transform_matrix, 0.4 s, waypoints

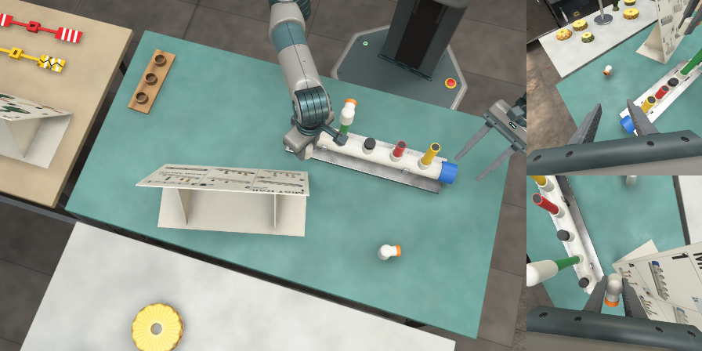R 762 -64 188, 0 -1 -100, 97 -26 0, 33. L 604 316 211, 58 -20 -79, -33 -94 0, 59. Base. Camera 1235 141 1476, -26 -20 -94, -51 86 -4
right matrix: 0.256 0.967 0.000 0.762 0.967 -0.256 -0.007 -0.064 -0.007 0.002 -1.000 0.188; gripper: 0.033
left matrix: 0.741 -0.331 0.584 0.604 -0.261 -0.943 -0.204 0.316 0.619 -0.002 -0.785 0.211; gripper: 0.059
base: 0.000 0.000 0.000

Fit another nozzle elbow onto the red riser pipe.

right matrix: 0.726 0.687 -0.003 0.718 0.687 -0.726 0.006 0.042 0.001 -0.007 -1.000 0.211; gripper: 0.023
left matrix: 0.740 -0.332 0.585 0.604 -0.262 -0.943 -0.203 0.316 0.619 -0.003 -0.785 0.211
